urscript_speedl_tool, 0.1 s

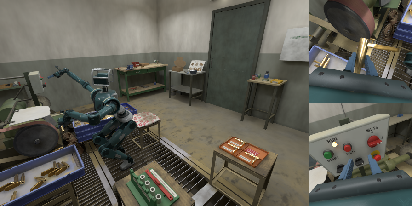R -1327 308 1800, -87 30 -38, -40 0 92, 44. L -895 666 1178, -67 72 18, 57 35 74, 27. Base. Camera 1437, -1 36 93, 100 4 0

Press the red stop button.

speedl(in_tool([0.000, 0.000, 0.000, 0.00, 0.00, 0.00]), a=5) # right
rq_move(154) # right
speedl(in_tool([0.000, 0.000, 0.000, 0.00, 0.00, 0.00]), a=5) # left
rq_move(254) # left
set_base([0.000, 0.000, 0.00])
